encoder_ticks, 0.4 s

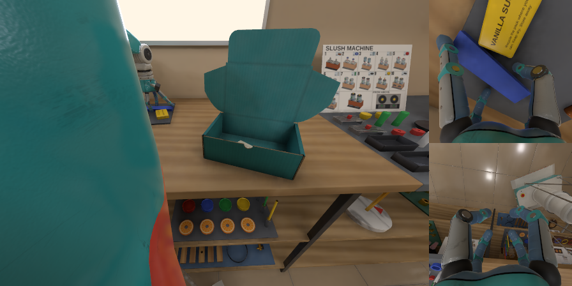R joints 51 61 -52 126 78 -96 -45, 361 -253 928, 0 0 -100, -42 91 0, 46, tips 0 -29 123, 29 0 123, 0 30 123, -30 0 123. L joints -3 93 -39 56 120 -57 16, 204 787 823, 1 -1 -100, -50 -87 0, 58, tips 0 36 124, 90 0 114, 0 -35 123, -96 0 109. Torso joints 469. Base. Head 60 35. Camera 121 76 1079, 41 70 -58, 86 -51 0
2631,2747,1461,3477,2931,957,1540,46,0,-29,123,29,0,123,0,30,123,-30,0,123,2016,3102,1600,2690,3417,1399,2227,58,0,36,124,90,0,114,0,-35,123,-96,0,109,469,0,0,2048,2726,2451

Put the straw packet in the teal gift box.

2631,2746,1460,3477,2931,957,1540,46,0,-29,123,30,0,123,0,30,123,-30,0,123,2015,3100,1600,2690,3417,1402,2227,57,0,35,124,94,0,110,0,-35,123,-96,0,109,469,0,0,2048,2725,2452
